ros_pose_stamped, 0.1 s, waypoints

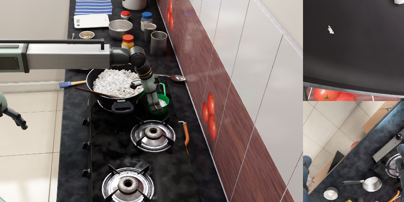R 557 49 403, 1 0 -100, 0 100 0, 126, tips 0 -75 146, 12 74 147, -12 74 147. L 631 712 145, 32 25 -91, -52 85 4, 79, tips 0 52 146, 12 -45 147, -12 -43 147. Camera 1271 -280 1122, -44 64 -64, 80 60 5
right_pose: {position: {x: 0.5568, y: 0.0492, z: 0.4029}, orientation: {x: 0.000, y: 1.000, z: 0.001, w: 0.003}}
right_gripper: {position: 0.1261}
right_thumb: {thumb_x: 0.0000, thumb_y: -0.0749, thumb_z: 0.1456}
right_index: {index_x: 0.0115, index_y: 0.0736, index_z: 0.1467}
right_middle: {middle_x: -0.0115, middle_y: 0.0736, middle_z: 0.1467}
left_pose: {position: {x: 0.6315, y: 0.7124, z: 0.1453}, orientation: {x: -0.263, y: 0.942, z: 0.077, w: 0.192}}
left_gripper: {position: 0.0794}
left_thumb: {thumb_x: 0.0000, thumb_y: 0.0521, thumb_z: 0.1455}
left_index: {index_x: 0.0115, index_y: -0.0454, index_z: 0.1466}
left_middle: {middle_x: -0.0115, middle_y: -0.0435, middle_z: 0.1465}

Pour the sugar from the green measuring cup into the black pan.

right_pose: {position: {x: 0.5568, y: 0.0486, z: 0.4026}, orientation: {x: 0.000, y: 1.000, z: 0.001, w: 0.003}}
left_pose: {position: {x: 0.6316, y: 0.7122, z: 0.1464}, orientation: {x: -0.270, y: 0.940, z: 0.078, w: 0.194}}
left_gripper: {position: 0.0617}
left_thumb: {thumb_x: 0.0000, thumb_y: 0.0367, thumb_z: 0.1455}
left_index: {index_x: 0.0115, index_y: -0.0312, index_z: 0.1455}
left_middle: {middle_x: -0.0115, middle_y: -0.0302, middle_z: 0.1454}
